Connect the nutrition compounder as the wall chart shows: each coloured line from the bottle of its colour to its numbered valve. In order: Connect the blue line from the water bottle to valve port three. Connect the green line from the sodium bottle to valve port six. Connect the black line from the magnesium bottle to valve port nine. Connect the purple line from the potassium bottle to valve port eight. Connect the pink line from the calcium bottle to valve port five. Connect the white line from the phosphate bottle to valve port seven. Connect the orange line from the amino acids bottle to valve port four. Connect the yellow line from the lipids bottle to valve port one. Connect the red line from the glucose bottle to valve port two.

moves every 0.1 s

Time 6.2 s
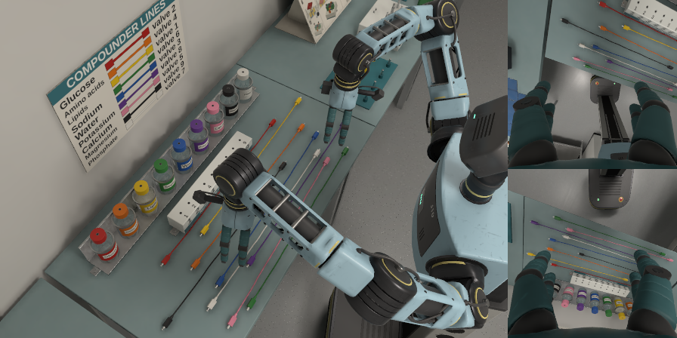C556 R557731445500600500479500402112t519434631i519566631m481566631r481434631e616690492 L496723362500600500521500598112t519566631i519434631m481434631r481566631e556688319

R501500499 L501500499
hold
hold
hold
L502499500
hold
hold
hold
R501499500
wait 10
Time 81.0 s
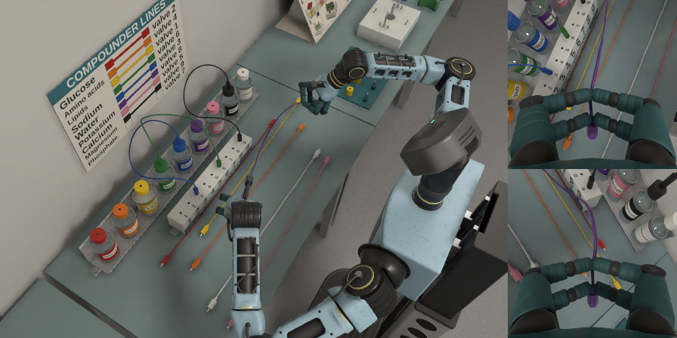C556 R543782504439580502462469587000t519494609i519507609m481509609r481492609e652749501 L492782411489580558597522487000t519505609i519493609m481491609r481508609e507764308

R465476490496514519500e487508504 L487475525519490501500
R465476489496514519500 L488474526519490501500
R465476487497513520500 L489474528519490501500
R465476486497513520500 L489474529519491500500
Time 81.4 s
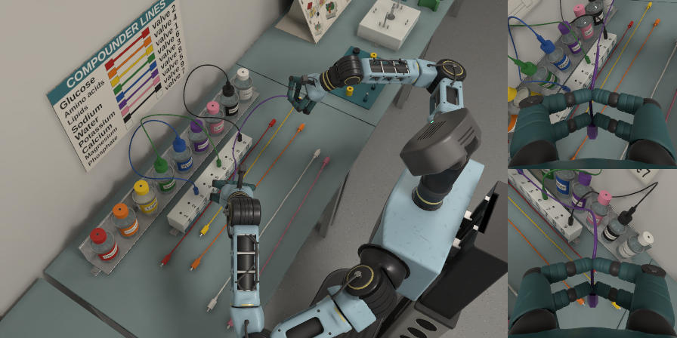C556 R531775502426567508481468593000t519494609i519507609m481509609r481492609e646753503 L488774420482568571597524502000t519505609i519493609m481491609r481508609e506767311

R466476485497514519500 L489473530519491500500
R466477484496514519500 L489473531519490500500
R467478482496514519500 L490474532519490501500
R468479481496514520500 L491474534518490501500i500510493
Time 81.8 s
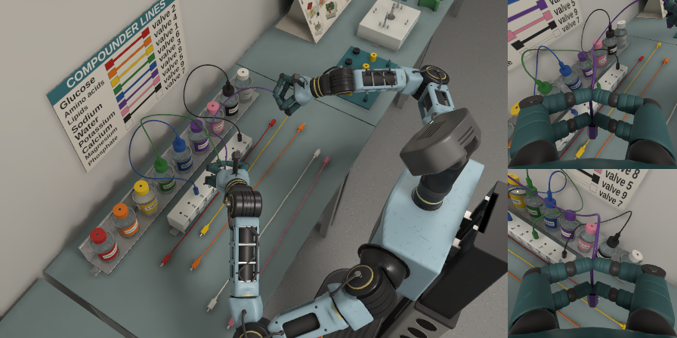C556 R517766497415548520507471596000t519494608i519507609m481509609r481492609e636760504 L483763432472549583596521520000t519505609i519493609m481491609r481508609e505770318

R469479480497514520500 L491475535518490501500
R470481479497514519500i500491493 L491475536519490501500
R470483477496514519500 L491476537519490501500
R471485475496514519500 L491477539519490501500e505515541
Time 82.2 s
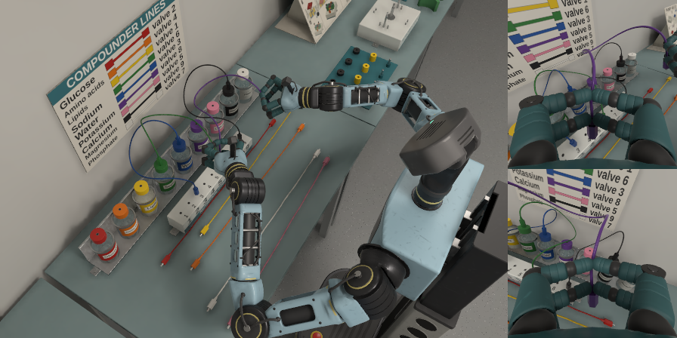C556 R506759490410530533528480594000t519494608i519507609m481508609r481492609e621770500 L479754445462530588593515535000t519505609i519493609m481491609r481508609e505775331

R472488474496514520500 L491479541519490501500
R473492473497514519500 L490481543519490500500
R475499476497514519500e460526469 L485487544518490500500
R477508479497513517500 L479494544516491501500
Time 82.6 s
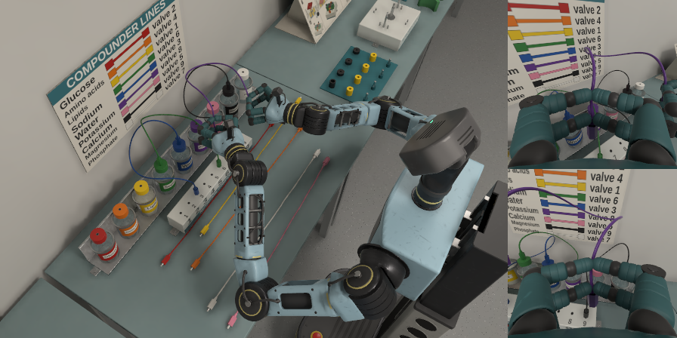C556 R496755482412512547546493588000t519494608i519507609m481508609r481492609e605780491 L474747460452511587588506547000t519505609i519493609m481491609r481508609e508780347

R479524483498508512500 L475508544511494501500
R480538486e490528470 L473521545e513498539
R482547491e498529471 L474529543e510493536
R485548496e503530470 L476532540e509490534
